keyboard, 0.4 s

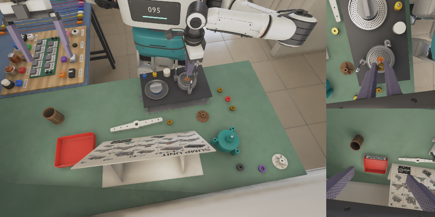R -414 448 434, 5 88 -48, 99 0 12, 128. L 91 605 484, 0 100 0, -17 0 99, 17. Base. Camera 1572, -3 90 44, 100 3 0

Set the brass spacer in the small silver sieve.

L> f7 s1 x16
